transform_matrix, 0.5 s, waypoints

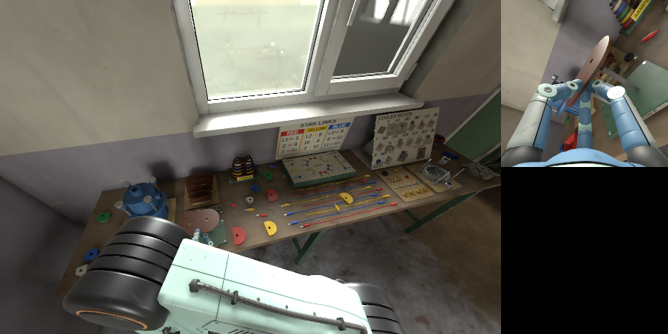R 346 235 845, 98 -21 1, 1 -1 -100, 0, tips 0 -10 145, 5 4 146, -5 4 145. Base. Head -26 46. Camera 51 175 1427, 63 -30 -72, -44 -90 0
matrix: -0.209 0.005 0.978 0.346 -0.978 -0.010 -0.209 0.235 0.009 -1.000 0.007 0.845; gripper: 0.000; thumb: 0.000 -0.010 0.145; index: 0.005 0.004 0.146; middle: -0.005 0.004 0.145
base: 0.000 0.000 0.000
head: -0.451 0.800

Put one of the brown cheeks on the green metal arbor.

matrix: -0.208 -0.110 0.972 0.347 -0.978 0.013 -0.208 0.235 0.010 -0.994 -0.110 0.757; gripper: 0.035; thumb: 0.000 0.017 0.127; index: -0.026 -0.015 0.114; middle: 0.026 -0.015 0.114
